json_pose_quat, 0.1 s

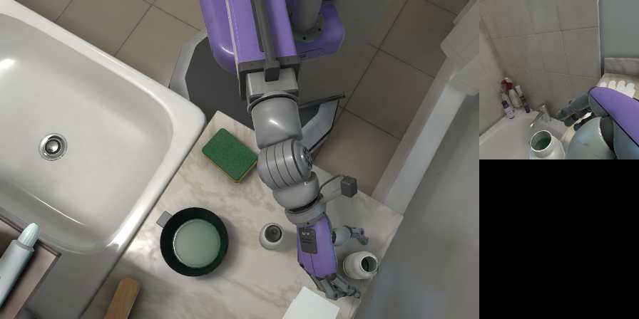R 9 670 96, -67 34 -66, 47 88 -2, 73, tips 15 3 122, 21 92 122, 4 92 123, -13 92 120, -28 92 103. Camera 198 653 911, -5 -25 -97, -97 24 -1
{"arm": {"position": [0.009, 0.670, 0.096], "rotation": [0.403, -0.228, -0.882, -0.090], "gripper": 0.073, "thumb": [0.015, 0.003, 0.122], "index": [0.021, 0.092, 0.122], "middle": [0.004, 0.092, 0.123], "ring": [-0.013, 0.092, 0.120], "little": [-0.028, 0.092, 0.103]}}

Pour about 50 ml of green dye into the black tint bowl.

{"arm": {"position": [0.022, 0.664, 0.145], "rotation": [0.404, -0.227, -0.882, -0.090], "gripper": 0.092, "thumb": [0.015, -0.008, 0.122], "index": [0.021, 0.102, 0.120], "middle": [0.004, 0.103, 0.123], "ring": [-0.013, 0.103, 0.120], "little": [-0.028, 0.100, 0.099]}}
